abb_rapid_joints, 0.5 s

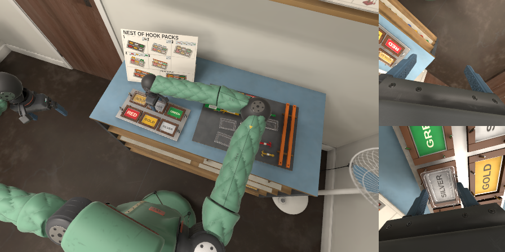R joints 101 18 -101 101 98 -81 4, 703 112 37, 0 0 -100, -98 22 0, 65. L joints 129 87 -92 130 116 -115 69, 445 470 291, 0 0 -100, -34 94 0, 110. Torso joints 465. Base. Camera 214 -148 1000, 37 5 -93, 17 -99 2
T_ROB_R: MoveAbsJ [100.8,18.0,-100.8,101.4,98.1,-80.7,4.4], vmax, fine, tool0;
T_ROB_R: g_MoveTo 65.3;
T_ROB_L: MoveAbsJ [128.8,87.1,-92.3,130.3,116.4,-115.3,68.9], vmax, fine, tool0;
T_ROB_L: g_MoveTo 110.0;
Set_torso [464.6];
Set_base [0.0,0.0,0.0];

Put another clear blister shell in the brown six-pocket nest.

T_ROB_R: MoveAbsJ [101.6,17.9,-100.9,101.3,99.0,-80.7,4.2], vmax, fine, tool0;
T_ROB_R: g_MoveTo 80.3;
T_ROB_L: MoveAbsJ [128.9,87.0,-92.3,130.3,116.5,-115.4,68.9], vmax, fine, tool0;
